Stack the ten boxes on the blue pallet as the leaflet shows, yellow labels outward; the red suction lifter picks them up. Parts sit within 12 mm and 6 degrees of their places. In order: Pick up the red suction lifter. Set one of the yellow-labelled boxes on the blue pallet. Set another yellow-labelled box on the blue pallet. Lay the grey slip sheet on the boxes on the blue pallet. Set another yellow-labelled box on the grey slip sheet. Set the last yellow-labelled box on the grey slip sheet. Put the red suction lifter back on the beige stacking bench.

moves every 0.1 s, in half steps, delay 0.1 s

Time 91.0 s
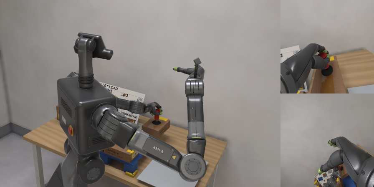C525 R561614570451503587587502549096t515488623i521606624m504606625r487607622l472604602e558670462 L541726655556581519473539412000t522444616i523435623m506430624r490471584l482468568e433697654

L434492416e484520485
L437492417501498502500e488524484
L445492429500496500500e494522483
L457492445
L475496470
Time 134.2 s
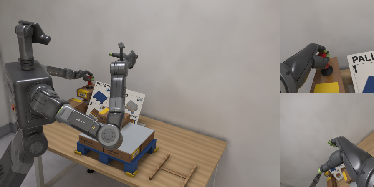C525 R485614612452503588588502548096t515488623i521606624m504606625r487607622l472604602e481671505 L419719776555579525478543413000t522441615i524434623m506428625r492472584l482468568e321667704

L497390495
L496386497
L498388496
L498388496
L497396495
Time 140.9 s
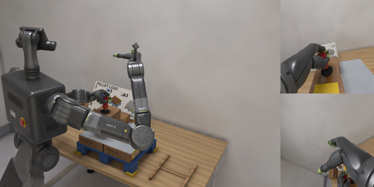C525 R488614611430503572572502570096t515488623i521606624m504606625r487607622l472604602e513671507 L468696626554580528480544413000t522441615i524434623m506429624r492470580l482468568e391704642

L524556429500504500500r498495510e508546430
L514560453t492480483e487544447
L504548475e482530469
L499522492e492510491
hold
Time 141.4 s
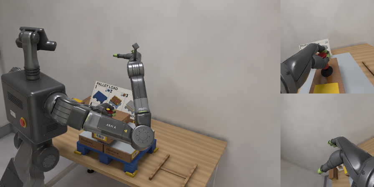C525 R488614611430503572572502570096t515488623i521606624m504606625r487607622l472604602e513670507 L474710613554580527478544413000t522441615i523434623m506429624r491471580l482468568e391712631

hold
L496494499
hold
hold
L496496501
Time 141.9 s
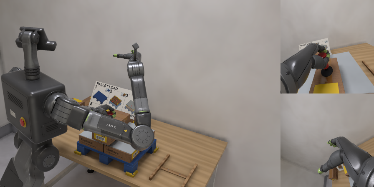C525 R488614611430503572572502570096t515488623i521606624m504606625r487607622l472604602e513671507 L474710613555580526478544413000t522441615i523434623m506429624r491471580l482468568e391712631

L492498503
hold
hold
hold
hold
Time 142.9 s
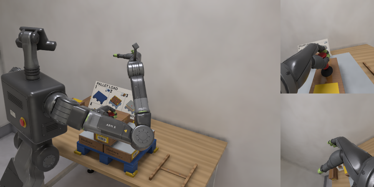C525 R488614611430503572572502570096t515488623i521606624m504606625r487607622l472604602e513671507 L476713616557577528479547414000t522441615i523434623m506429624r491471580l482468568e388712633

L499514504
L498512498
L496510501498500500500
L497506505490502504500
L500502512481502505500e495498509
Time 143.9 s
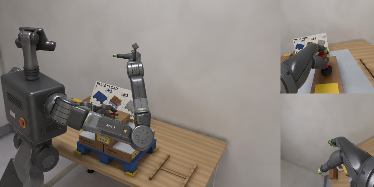C525 R488614611430503572572502570096t515488623i521606624m504606625r487607622l472604602e513671507 L477715620554583511477527407000t521442615i524435623m506428624r491471580l482468568e386713635

L500504512483500505500
hold
hold
hold
L495480507
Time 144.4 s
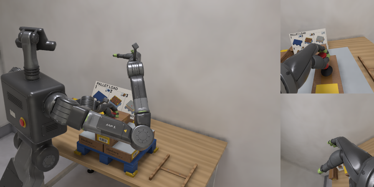C525 R488614611430503572572502570096t515488623i521606624m504606625r487607622l472604602e513671507 L477714622553585503476519405000t521441615i524434623m506428624r491471580l482468568e385712635

L489456518500498500500
L476450549502494498500
L463472578504492499500e463488545
L452490598506488499500e442488555
L451496602508486499500e438490549
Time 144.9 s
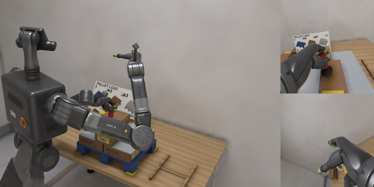C525 R488614611430503572572502570096t515488623i521606624m504606625r487607622l472604602e513671507 L472707633553585507480520404000t521441615i524434623m506428624r491471580l482468568e380710642

L449498602508482499500e436492542
L450498598508482499500e439490537
L448498596508478499500e441488533
L446500597508476499500e444488528
L444500597508474499500e447488523
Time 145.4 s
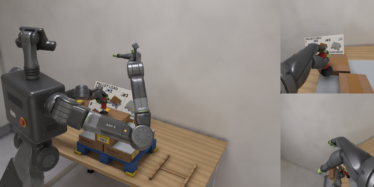C525 R488614611430503572572502570096t515488623i521606624m504606625r487607622l472604602e513671507 L459707658551583521496527404000t521441615i524434623m506428624r491471580l482468568e364707651

L443504595506472501500e453490520
L441508593506470501500e456490516
L441516591509468503500e459492511
L440522588509468503500e463496506
L440524586507464503500e468496505
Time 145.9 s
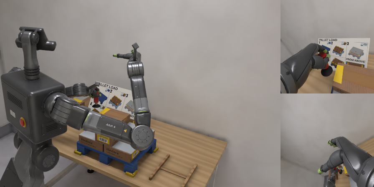C525 R488614611430503572572502570096t515488623i521606624m504606625r487607622l472604602e513671507 L444710682543582538520532407000t521441615i524434623m506428624r491471580l482468568e353705654

L439526582507464503500e476498502
L437524582507462503500e482498501
L436524578507462503500e488498502
L440522573507460503500e496498503
L441522569507460505500
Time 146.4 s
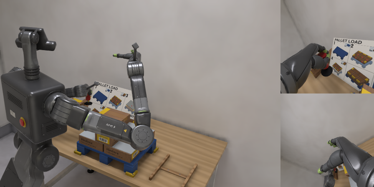C525 R488614612430503572572502570096t515488623i521606624m504606625r487607622l472604602e513671507 L427717703526580553547538420000t521441615i524434623m506428624r491471580l482468568e349704655

L443520567505462505500
L442520565505462505500
L442518563505462505500
L444518561503462506500e521492506
L445516558503460504500e526490508
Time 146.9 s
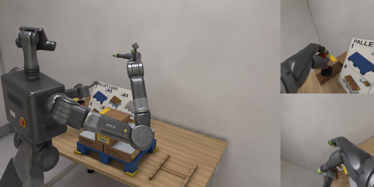C525 R488614612430503572572502570096t515488623i521606624m504606625r487607622l472604602e513671507 L411723720503579562569543441000t521441615i524434623m506428624r491471580l482468568e352704655

L447518556503460504500e532490507
L447518556503462506500
L447516556501462506500
L450514553501462506500
L457510544503468504500
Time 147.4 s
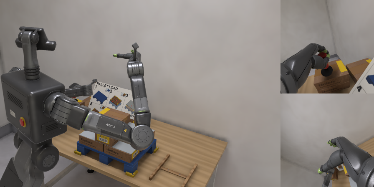C525 R488614612430503572572502570096t515488623i521606624m504606625r487607622l472604602e513671507 L396728734479578559582547468000t521441615i524434623m506428624r491471580l482468568e361701657

L467508530502476502500
L480504516500486502500
hold
hold
L500496498
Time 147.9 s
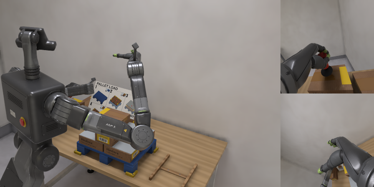C525 R488614612430503572572502570096t515488623i521606624m504606625r487607622l472604602e513671507 L390730740469577556585549481000t521441615i524434623m506428624r491471580l482468568e366699658

hold
R498498498
hold
L500498500
L502498500
hold
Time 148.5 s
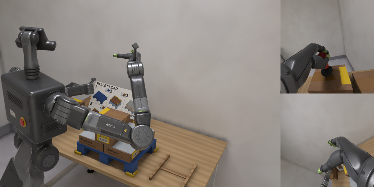C525 R488614612430503572572502570096t515488623i521606624m504606625r487607622l472604602e513671507 L391730740469577556585549481000t521441615i524434623m506428624r491471580l482468568e367698658

L500496498
hold
hold
L498520498501500496500
L498538498503500493500
L500542498
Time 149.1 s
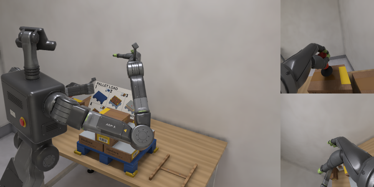C525 R488614612430503572572502570096t515488623i521606624m504606625r487607622l472604602e513671507 L391732740470577556586548481000t521441615i524434623m506428624r491471580l482468568e367700657

L500526500502500498500
L496514499499500496500
L494506499499500492500
L494504499499500492500
L494504499499500494500
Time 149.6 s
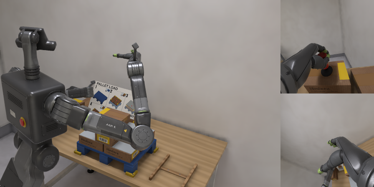C525 R488613611430503572572502570096t515488623i521606624m504606625r487607622l472604602e513671507 L391737740473578557588544481000t521441615i524434623m506428624r491471580l482468568e367700656

L496494499
L496482499498500500500
L498460500500500502500
L500440498503500504500
L501434496e487480518
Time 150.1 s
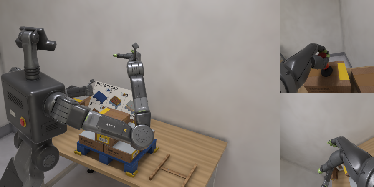C525 R488614612430503572572502570096t515488623i521606624m504606625r487607622l472604602e513671507 L390733741474578557588544481000t521441615i524434623m506428624r491471580l482468568e365700657

L501440494e489482516
L500458498
hold
hold
hold
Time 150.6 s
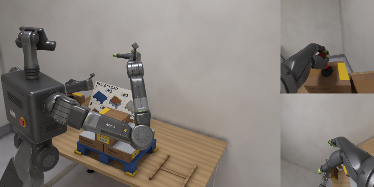C525 R488614612430503572572502570096t515488623i521606624m504606625r487607622l472604602e513671507 L390724740473577557588544482000t521441615i524434623m506428624r491471580l482468568e364697659

hold
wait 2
L499492494
hold
L499494496498500500500
hold
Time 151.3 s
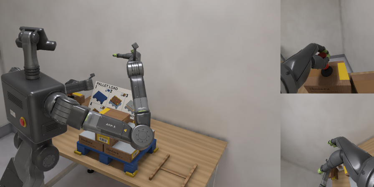C525 R488614612430503572572502570096t515488623i521606624m504606625r487607622l472604602e513671507 L390724740473577557588544481000t521441615i524434623m506428624r491471580l482468568e363697659

hold
hold
hold
L506474487500510500500
L514456477500518500500
L520452464500528502500
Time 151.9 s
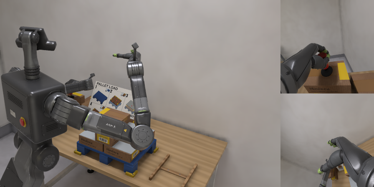C525 R488614612430503572572502570096t515488623i521606624m504606625r487607622l472604602e513671507 L391721739475578558587544478000t521441615i524434623m506428624r491471580l482468568e360698660

L527462457500536502500
L530470452500540500500
L530472452498540500500
L530472452498538500500e453498500
L530472452500538500500e456494502
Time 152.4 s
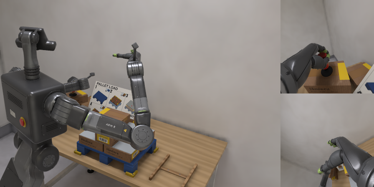C525 R488614612430503572572502570096t515488623i521606624m504606625r487607622l472604602e513671507 L400714729494578563575544452000t521442615i524434623m506428624r491471580l482468568e347699658

L530472450500538500500e458494501
L530474448500540502500e459494499
L532474448500540502500e464492500
L532476448500540500500e465490500
L532478448500538500500e468488502
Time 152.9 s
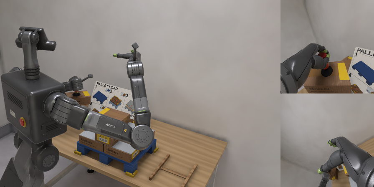C525 R488614612430503572572502570096t515488623i521606624m504606625r487607622l472604602e513671507 L409708717515578561555545429000t521442615i524434623m506428624r491471580l482468568e338698658

L533476446500540500500e470486501
L533474446500540500500e472486503
L535474443500540500500e474486504
L534472441500540500500e479484506
L534472441500540500500e481484505
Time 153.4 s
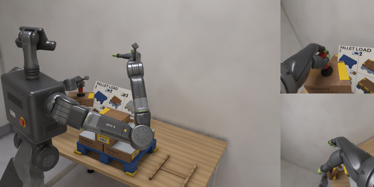C525 R488614612430503572572502570096t515488623i521606624m504606625r487607622l472604602e513671507 L419704704535578552528545415000t521442615i524434623m506428624r491471580l482468568e331695658

L536470439500540500500e485484505
L538472437500540502500e491486506
L541470434500540500500e497486507
L543472434500540500500e501490508
L545476431500540500500e507494505
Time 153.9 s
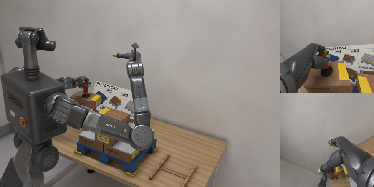C525 R488614612430503572572502570096t515488623i521606624m504606625r487607622l472604602e513671507 L430698688551578537497545411000t521442615i524434623m506428624r491471580l482468568e329692660

L546482427500538500500e513498506
L553484420500540500500e523502504
L556486415500540500500t497481484r500498507e533508504
L562486412500538500500t496481484r500496509e545514502
L564488410500536500500r500494511e557516502
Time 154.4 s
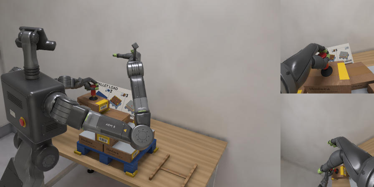C525 R488614612430503572572502570096t515488623i521606624m504606625r487607622l472604602e513671507 L445695669560578518467545417000t522442615i524435623m506429624r491472580l482468568e336693661

L565486409502532500500t494480484r499494511e567520499
L562488412502528500500r498494511e572520496
L554488424500520500500t493480484r497494511e568518494
L541492442500514500500e554512495
L520494466
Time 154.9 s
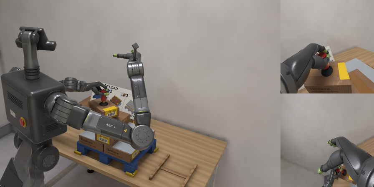C525 R488614612430503572572502570096t515488623i521606624m504606625r487607622l472604602e513671507 L461693648563578503449545427000t521442615i524435623m506428624r492472582l482468568e353698660

hold
L496494499
hold
L496494501502502500500
hold
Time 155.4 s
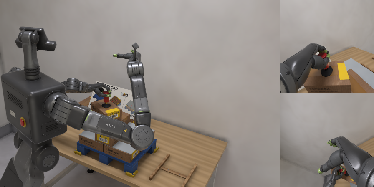C525 R488614612430503572572502570096t515488623i521606624m504606625r487607622l472604602e513671507 L463693646563578502448545428000t521442615i524435623m506428624r492472583l482468568e354698659

hold
hold
hold
hold
L494496501
hold
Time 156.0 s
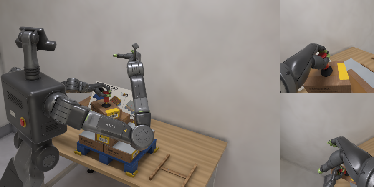C525 R488614611430503572572502570096t515488623i521606624m504606625r487607622l472604602e513671507 L463693646563578502447545428000t522442615i524435623m506428624r492472583l482468568e353698660

hold
hold
B500500499
B503504490
B508511473
B514518455
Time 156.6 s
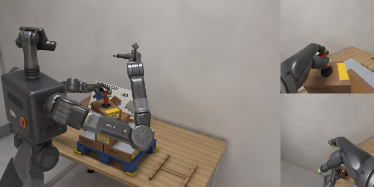C525 R489613610432502573573502568096t515488623i521606624m504606625r487607622l472604602e511671505 L465693645563578501445545430000t522442615i524435623m506428624r492472583l482468568e357698663

B517523444
B519524440
B518523442
B514519453
B509512469
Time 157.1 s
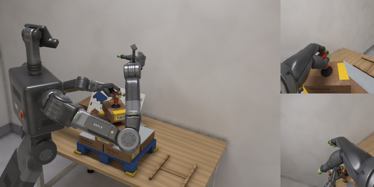C525 R497614606448503585586502552096t515488623i521606624m504606625r487607622l472604602e497671497 L480694645562577488432545442000t521442615i524435623m506428624r492472583l482468568e378698683

hold
hold
hold
Lt497481485r499496503
Lr499494504
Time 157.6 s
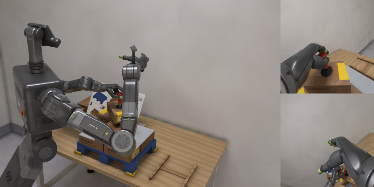C525 R498613602451503587587502549096t515488623i521606624m504606625r487607622l472604602e495671496 L483693642562578486430545445000t522442615i524435623m506428624r492472583l482468568e381698685

Lt495480485r498493505
Lr498494508
Lt493480484r498494511
Lr498494511
hold
